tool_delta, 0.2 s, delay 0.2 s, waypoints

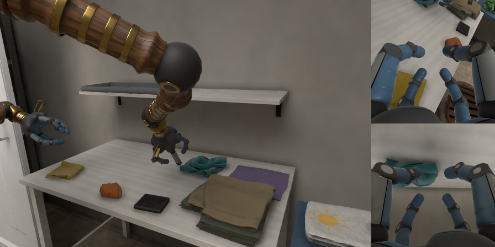R -64 429 1067, 24 80 55, -42 -43 80, 66, tips 0 -43 179, 43 0 179, 0 43 179, -43 0 179. L -594 333 1112, 88 46 -8, 37 -80 -48, 53, tips 0 39 179, 35 0 180, 0 -34 179, -34 0 179. Base. Camera 545, -1 25 97, 100 3 0

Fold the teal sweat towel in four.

R494502512502501502501t500499500i500500500m500500500r500500500 L499517505492509509489t500495498i492500497m500507497r507500497 B500500500
